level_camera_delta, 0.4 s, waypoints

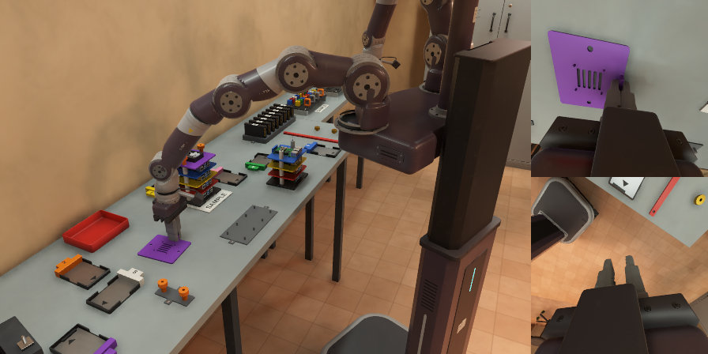R 362 536 1578, 0 100 0, -20 0 98, 21. L -288 737 1045, 0 100 0, 39 0 92, 5. Base. Camera 1604, -2 47 88, 100 4 0

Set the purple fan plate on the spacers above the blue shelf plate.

R500500500500500500500 L500477500500500500495
